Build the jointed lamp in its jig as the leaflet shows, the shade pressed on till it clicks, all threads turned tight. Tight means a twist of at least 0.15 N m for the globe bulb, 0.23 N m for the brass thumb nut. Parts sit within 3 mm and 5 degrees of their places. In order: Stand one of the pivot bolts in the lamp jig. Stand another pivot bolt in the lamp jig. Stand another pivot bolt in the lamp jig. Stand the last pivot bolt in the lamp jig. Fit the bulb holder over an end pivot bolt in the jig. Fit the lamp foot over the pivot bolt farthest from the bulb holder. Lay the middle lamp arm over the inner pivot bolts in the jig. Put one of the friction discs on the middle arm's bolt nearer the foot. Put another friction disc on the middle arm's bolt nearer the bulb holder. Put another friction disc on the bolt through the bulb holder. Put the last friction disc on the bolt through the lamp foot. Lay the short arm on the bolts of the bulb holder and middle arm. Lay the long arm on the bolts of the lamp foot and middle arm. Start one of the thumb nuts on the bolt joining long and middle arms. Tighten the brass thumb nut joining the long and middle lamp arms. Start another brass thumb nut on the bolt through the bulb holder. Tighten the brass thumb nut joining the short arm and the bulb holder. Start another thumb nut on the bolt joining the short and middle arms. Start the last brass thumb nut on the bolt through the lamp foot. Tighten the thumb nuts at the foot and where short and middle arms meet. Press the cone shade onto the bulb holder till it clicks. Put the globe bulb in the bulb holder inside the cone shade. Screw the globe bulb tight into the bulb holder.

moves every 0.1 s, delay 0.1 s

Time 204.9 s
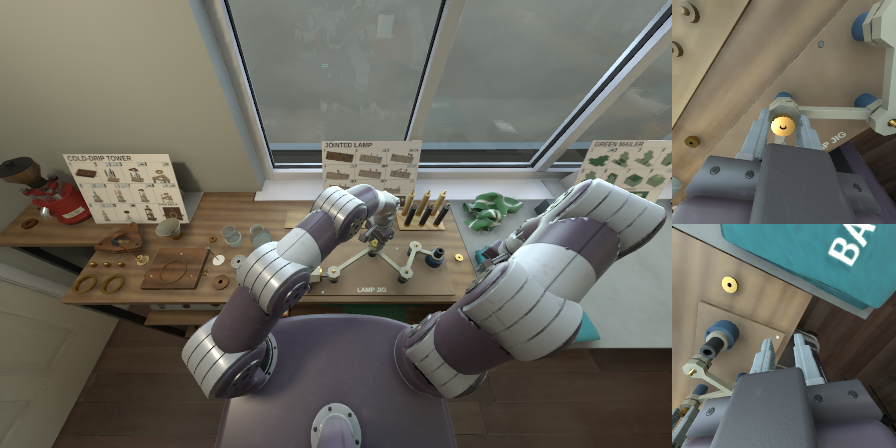C554 R618673325500600500558500418029e584563296 L536689360500600500572500431039e499588318 E500554

L499498499501444500500
L499499498500444500500
L499499499500444500500
L499499499500444500500
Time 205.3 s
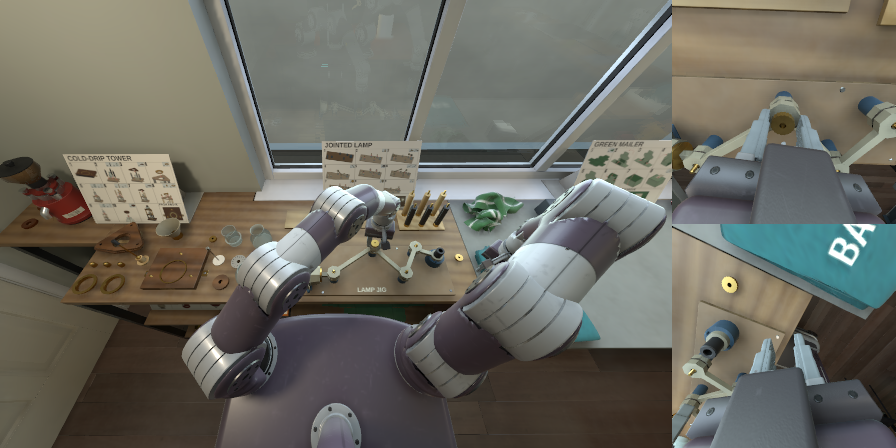C554 R618673325500600500558500418029e585563296 L536689360500600500600500507039e499588318 E500554

L499499499501444500500
L499499499501444500500
L499498499501444500500
L499499499500444500500
